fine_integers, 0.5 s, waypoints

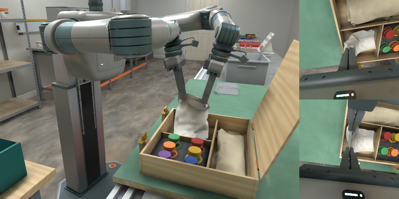R 497 3 147, 25 5 -97, 19 -98 0, 3. L 583 20 139, -21 -4 -98, 19 -98 0, 2. Base. Camera 824 -808 447, -48 81 -35, 86 52 1
49728,297,14724,-30780,-2968,-3979,325,58264,2036,13888,30887,2940,-3314,230,0,0,0

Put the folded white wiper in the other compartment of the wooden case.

48965,3948,12061,-30824,-2967,-3873,208,57613,5665,11413,30907,2951,-3497,101,-7,23,2
